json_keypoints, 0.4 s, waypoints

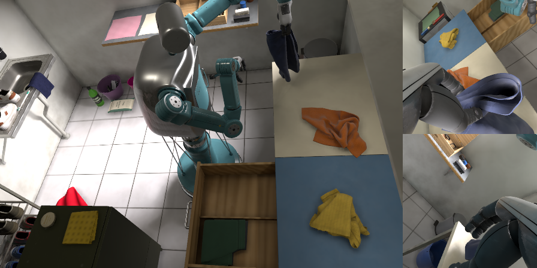R 341 42 1060, 21 11 -97, 10 99 13, 54, tips 15 12 124, 21 82 125, 4 82 125. L 545 181 1163, -3 19 -98, -17 97 19, 0, tips 18 -44 122, 17 -59 126, 4 -51 123. Base. Camera 510 -1029 2121, -25 55 -79, 97 10 -24
{"right": {"points": [315.8, 28.7, 1176.3, 337.9, 5.1, 1054.9, 345.1, 78.3, 1064.7], "thumb": [14.7, 12.4, 124.4], "index": [21.0, 81.5, 125.1], "middle": [3.9, 81.6, 125.2]}, "left": {"points": [548.4, 158.7, 1281.0, 542.9, 191.0, 1165.1, 546.2, 171.6, 1161.3], "thumb": [18.0, -43.6, 122.4], "index": [17.2, -59.0, 125.5], "middle": [3.7, -51.5, 123.1]}, "base": [0.0, 0.0, 0.000]}

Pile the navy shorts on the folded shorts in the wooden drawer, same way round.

{"right": {"points": [319.4, 75.6, 1213.3, 355.2, 42.2, 1096.2, 359.7, 124.7, 1103.4], "thumb": [14.6, 6.9, 124.4], "index": [21.1, 86.5, 125.2], "middle": [3.9, 86.6, 125.2]}, "left": {"points": [548.6, 159.2, 1280.8, 542.9, 191.0, 1164.8, 546.2, 171.6, 1161.1], "thumb": [18.6, -68.1, 109.7], "index": [19.9, -36.3, 115.4], "middle": [4.8, -46.4, 119.7]}, "base": [0.5, 0.4, 0.000]}
